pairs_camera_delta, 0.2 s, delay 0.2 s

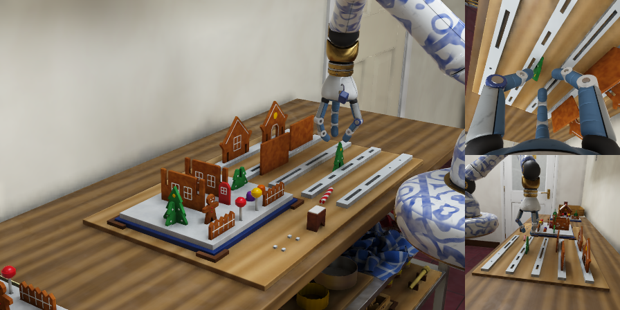R 252 -50 1626, -2 95 33, -84 -19 50, 36, tips 0 -26 147, 22 13 146, -23 13 146. Camera 1397, 1 -94 -34

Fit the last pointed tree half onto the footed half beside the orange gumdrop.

position x=+11 y=-4 z=+15 rotation rx=+0.4 ry=-0.4 rz=+0.0 thumb thumb_x=+0 thumb_y=+0 thumb_z=+0 index index_x=+0 index_y=+0 index_z=+0 middle middle_x=+0 middle_y=+0 middle_z=+0
